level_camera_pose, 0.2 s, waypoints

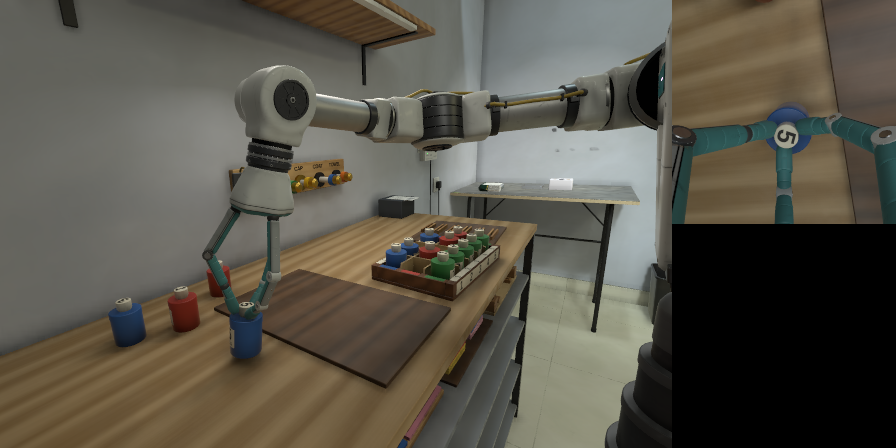R -141 222 438, -24 97 -5, 95 25 18, 17, tips 0 -13 198, 15 9 198, -11 7 198. Base. Camera 303, -1 23 97, 100 5 0
R465556360476597495595525518017t500500500i500500500m500500500 B500500500

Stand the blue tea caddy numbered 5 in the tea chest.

R465550360475597495595525518002t500511496i487493495m513490494
